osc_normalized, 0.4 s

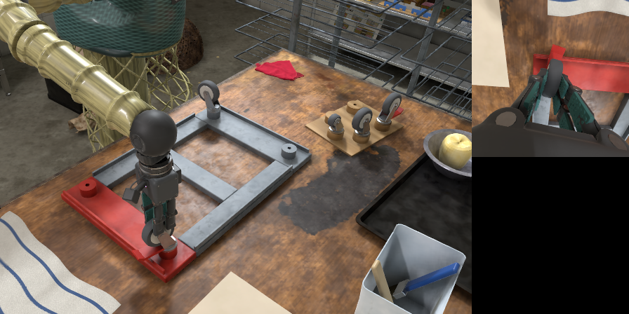R 701 -798 137, 0 -2 -100, -93 37 0, 21. Base. Camera 1151 -1322 876, -36 69 -63, 87 49 4

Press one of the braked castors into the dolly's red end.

[0.013, -0.030, 0.071, -0.017, -0.009, 0.000, 1.00, 0.001, 0.000, 0.002]
